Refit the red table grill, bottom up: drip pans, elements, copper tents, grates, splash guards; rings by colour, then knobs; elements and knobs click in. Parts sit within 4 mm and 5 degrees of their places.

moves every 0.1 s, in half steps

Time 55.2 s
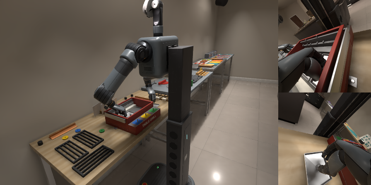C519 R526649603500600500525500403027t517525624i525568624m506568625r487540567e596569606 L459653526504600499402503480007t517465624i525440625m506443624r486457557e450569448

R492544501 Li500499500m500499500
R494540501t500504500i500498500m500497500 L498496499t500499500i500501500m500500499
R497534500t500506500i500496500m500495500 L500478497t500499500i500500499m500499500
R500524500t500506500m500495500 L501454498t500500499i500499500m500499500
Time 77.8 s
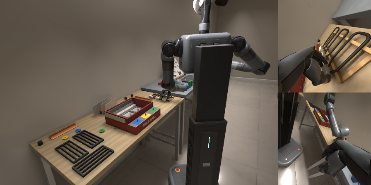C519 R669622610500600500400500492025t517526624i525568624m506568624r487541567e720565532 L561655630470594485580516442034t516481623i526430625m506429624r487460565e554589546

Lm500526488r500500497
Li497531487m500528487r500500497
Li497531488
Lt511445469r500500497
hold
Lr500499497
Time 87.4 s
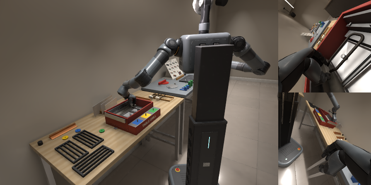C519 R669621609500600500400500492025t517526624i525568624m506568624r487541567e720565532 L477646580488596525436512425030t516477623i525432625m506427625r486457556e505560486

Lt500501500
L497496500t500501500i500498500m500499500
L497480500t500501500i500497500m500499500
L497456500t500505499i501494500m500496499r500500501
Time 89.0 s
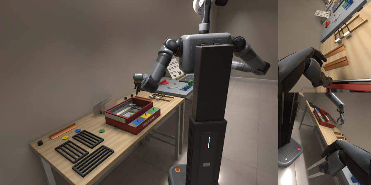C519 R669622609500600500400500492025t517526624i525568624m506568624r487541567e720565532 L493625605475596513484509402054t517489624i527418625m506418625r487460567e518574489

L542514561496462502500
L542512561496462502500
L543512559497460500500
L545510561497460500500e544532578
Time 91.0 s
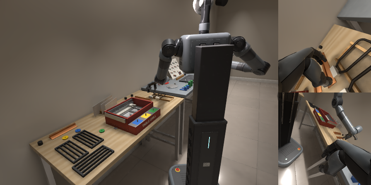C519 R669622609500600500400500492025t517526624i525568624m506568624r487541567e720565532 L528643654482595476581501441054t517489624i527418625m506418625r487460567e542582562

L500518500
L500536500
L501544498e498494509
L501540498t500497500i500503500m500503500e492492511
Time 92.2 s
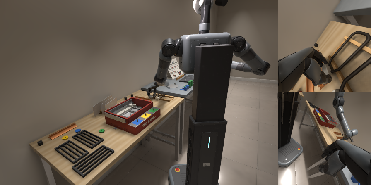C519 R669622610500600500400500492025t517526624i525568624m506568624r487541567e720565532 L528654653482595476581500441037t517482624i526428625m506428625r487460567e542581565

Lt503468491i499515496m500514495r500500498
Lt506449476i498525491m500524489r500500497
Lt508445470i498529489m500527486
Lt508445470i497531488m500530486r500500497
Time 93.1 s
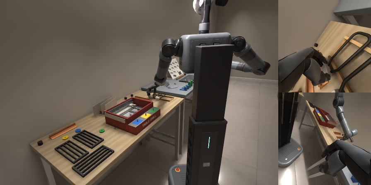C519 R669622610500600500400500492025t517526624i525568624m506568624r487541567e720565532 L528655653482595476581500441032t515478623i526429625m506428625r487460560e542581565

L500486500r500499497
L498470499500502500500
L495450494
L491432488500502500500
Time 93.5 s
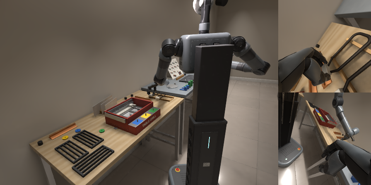C519 R669622610500600500400500492025t517526624i525568624m506568624r487541567e720565532 L527649653482595476580500440032t515478623i526429625m506428625r487459557e540582563

L484426478500506500500t511446469r500498499
L477428468498508499500
L467434453498512499500
L459440445500514500500e446510432
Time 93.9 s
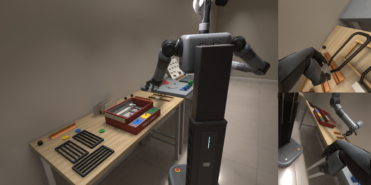C519 R669622610500600500400500492025t517526624i525568624m506568624r487541567e720565532 L523633647481596478576500435032t516478623i526429625m506429625r486457556e533584553

L451450431500518500500
L445456424500522500500
L442464417500524500500
L439472415500526500500
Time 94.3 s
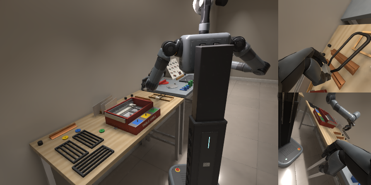C519 R669622610500600500400500491025t517526624i525568624m506568624r487541567e720565532 L511624631478596481565500424032t516478623i526429625m506429625r486457556e520585533

L437480413498526499500
L437486413498528499500e450458386
L437492413500530500500e454446384
L438496412500530500500e463438383
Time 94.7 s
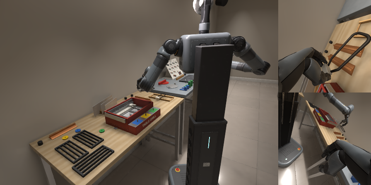C519 R669622610500600500400500492025t517526624i525568624m506568624r487541567e720565532 L500621614475596485550499414032t516478623i526429625m506429625r486457556e510576508

L437498411498532499500
L438500412498534499500
L440500413500536500500
L441500416500536500500
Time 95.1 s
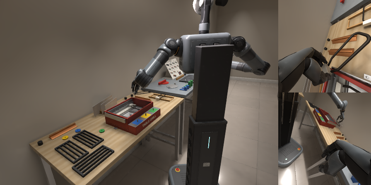C519 R669622609500600500400500492025t517526624i525568624m506568624r487541567e720565532 L485621593473596492524499403032t516478623i526429625m506429625r486457556e505560485

L444498421498536499500
L449498427498538499500e472382454
L453500433498538499500e466374475
L457500438500536497500e482406484
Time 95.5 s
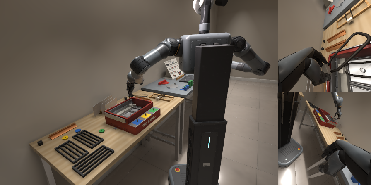C519 R669622609500600500400500492025t517526624i525568624m506568624r487541567e720565532 L474621577472596499496498400032t516478623i526429625m506429625r486457556e499535475

L462500447498532499500e510464477
L471500456498530499500e524504475
L475500456498532499500e522512481
L475500459498536499500e512508491
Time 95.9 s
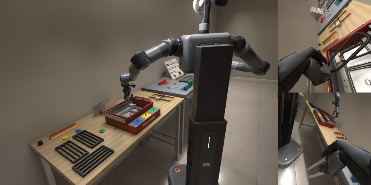C519 R669622609500600500400500492025t517526624i525568624m506568624r487541567e720565532 L466620567473596505473498404032t516478623i526429625m506429625r486457556e502531471

L477502463498538499500e507514498
L480502470500538497500e506526502
L484508475500534497500e508540506
L490520483498530499500e509552512
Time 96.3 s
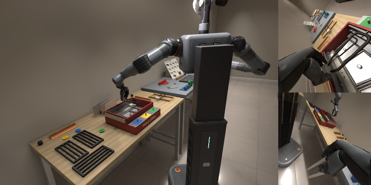C519 R669622609500600500400500492025t517526624i525568624m506568624r487541567e720565532 L462621561476596511451498413032t516478623i526429625m506429625r486457556e504537470

L494542488498522499500e516570519
L496570492498516499500e515576526
L501580496498510499500e509560529
L501572498e502538524
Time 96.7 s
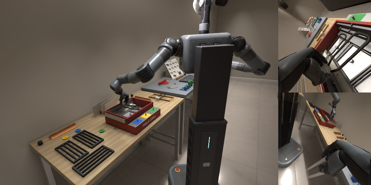C519 R669622609500600500400500492025t517526624i525568624m506568624r487541567e720565532 L461634559479597515438498422032t516478623i526429625m506429624r486457556e507551475

L500546500
L501520498
hold
L501498498
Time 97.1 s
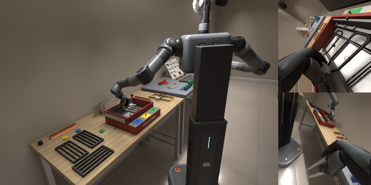C519 R669622610500600500400500492025t517526624i525568624m506568624r487541567e720565532 L461640559479597514438498422032t516478623i526429625m506429624r486457556e507554477

hold
L498502503500498500500
L494506505501494498500
L494508505
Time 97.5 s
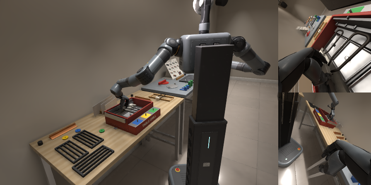C519 R669622610500600500400500492025t517526624i525568624m506568624r487541567e720565532 L460641559479597514439498420032t516478623i526429625m506429624r486457556e507554478

L498508503
L502506501
L500508500
L500512500
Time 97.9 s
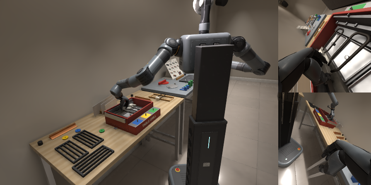C519 R669622609500600500400500492025t517526624i525568624m506568624r487541567e720565532 L460643560479597514440499420032t516478623i526429625m506429624r486457556e507556479

L500518500
L500518500
L500516500
L500512500
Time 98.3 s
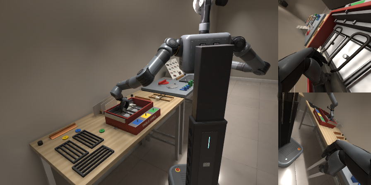C519 R669622609500600500400500492025t517526624i525568624m506568624r487541567e720565532 L460646560479597514440499420032t516478623i526429625m506429624r486457556e507557480

L500510500500498500500
hold
hold
hold
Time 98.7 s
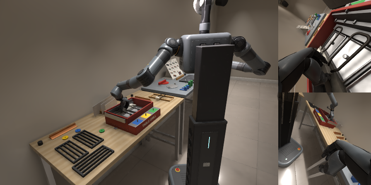C519 R669622609500600500400500491025t517526624i525568624m506568624r487541567e720565532 L460646560478596515441499420032t516478623i526429625m506429624r486457556e508557480

L500518500498498499500t511445469i497532488m500529486
L500524500498496499500
L500528500498496499500t508445469i497531488m500529487
L498532499
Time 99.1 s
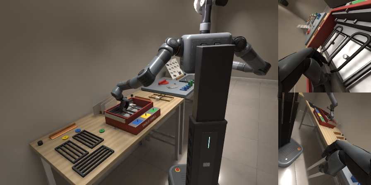C519 R670622609500600500400500491025t517526624i525568624m506568624r487541567e720565532 L460646560477596515442499419032t516479623i526430624m506430624r486457556e508558480

L498532499
hold
hold
L498516499
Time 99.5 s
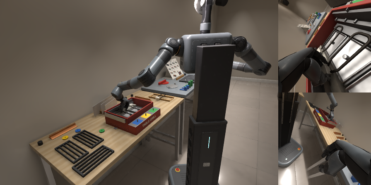C519 R670622609500600500400500491025t517526624i525568624m506568624r487541567e720565532 L460646560477596515443499418032t515479623i526430624m506430624r486457556e508558480

L498502499
L497496500
L499494502
L500494500
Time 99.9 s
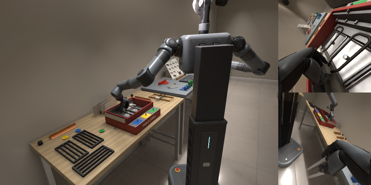C519 R669622609500600500400500492025t517526624i525568624m506568624r487541567e720565531 L460646560479597514442499418033t515479623i526430625m506429624r486457556e508557479

hold
hold
L499496502t506455481i498524492m500523491
L499498502t502483497i499508499m500508498
Lt500501500i500499500m500499500
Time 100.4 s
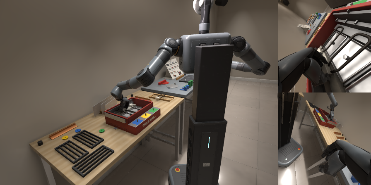C519 R669621609500600500400500492025t517526624i525568624m506568624r487541567e720565532 L460646560479597514442499418034t516480624i526429625m506429624r486457556e508558479

L500496500t500501500i500499500m500499500
L498480499t500501500i500498500m500498500
L498458499t500501500i500498500m500498500
L499434502t500505499i500495500m500495500r500501502
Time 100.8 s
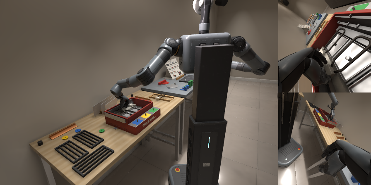C519 R669622610500600500400500492025t517526624i525568624m506568624r487541567e720565532 L460640560478597514442499418039t515482624i526426625m506426625r486457556e508555478

L502420504t501509500i501490500m500487500r500502505
L513422512500494500500m500490500r500503506
L526434525500486500500t501504500i500496500m500496500r500502507e521492476
L543456539500476500500t501500500r500501505e541528485
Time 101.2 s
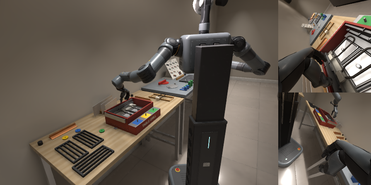C519 R669622609500600500400500492025t517526624i525568624m506568624r487541567e720565532 L464624564477597512448499415056t516490623i527418625m506417625r487460564e509550472

L555476553499470502500r500500504e544542495
L564494565500466503500e538544503
L569506569502464501500e540554513
L569510569502462501500e552572527
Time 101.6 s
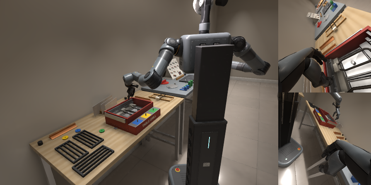C519 R669622610500600500400500492025t517526624i525568624m506568624r487541567e720565532 L478623577474596506471499404055t517489623i527418625m506418625r487460566e518560473

L569510569502462501500e565582541
L570512570502462501500e563578549
L570512570500462503500e566572559
L569512569500462503500e570568567
